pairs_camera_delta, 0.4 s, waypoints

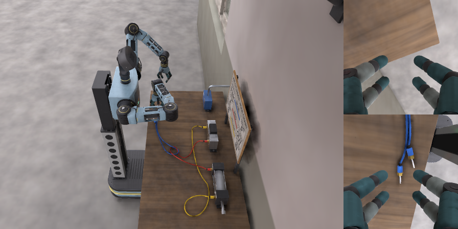R -104 -58 1932, -1 69 72, -99 7 -9, 36, tips 18 -26 131, 19 26 131, -19 26 131, -19 -27 131. L -61 -293 2133, -2 70 72, -92 -30 26, 36, tips 19 26 131, 19 -26 131, -19 -26 131, -19 26 131. Base. Camera 2342, 1 -69 -72

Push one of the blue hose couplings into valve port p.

R: position x=-1 y=+22 z=+34 rotation rx=-0.9 ry=+0.1 rz=-0.1 grip=-12 thumb thumb_x=+0 thumb_y=+7 thumb_z=-1 index index_x=+0 index_y=-8 index_z=-1 middle middle_x=+0 middle_y=-8 middle_z=-1 ring ring_x=+0 ring_y=+9 ring_z=-1 | L: position x=+0 y=+0 z=+0 rotation rx=+0.1 ry=+0.0 rz=+0.0 grip=+1 thumb thumb_x=+0 thumb_y=+0 thumb_z=+0 index index_x=+0 index_y=+0 index_z=+0 middle middle_x=+0 middle_y=+0 middle_z=+0 ring ring_x=+0 ring_y=+0 ring_z=+0 | base forward=+0 left=+0 turn_left=+0.0
